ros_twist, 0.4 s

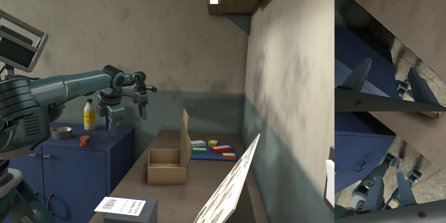R 411 -86 1101, -13 41 -90, 60 -69 -40, 24. L 474 471 1040, 10 3 -99, 33 -94 0, 66. Base. Camera 617 -1068 1352, -1 98 -18, 100 1 3

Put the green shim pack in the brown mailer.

right_twist: {linear: {x: 0.000, y: 0.000, z: 0.000}, angular: {x: 0.00, y: 0.00, z: 0.00}}
right_gripper: {position: 0.024}
left_twist: {linear: {x: 0.000, y: 0.000, z: 0.000}, angular: {x: 0.00, y: 0.00, z: 0.00}}
left_gripper: {position: 0.066}
cmd_vel: {linear: {x: 0.091, y: -0.002}, angular: {z: -0.223}}
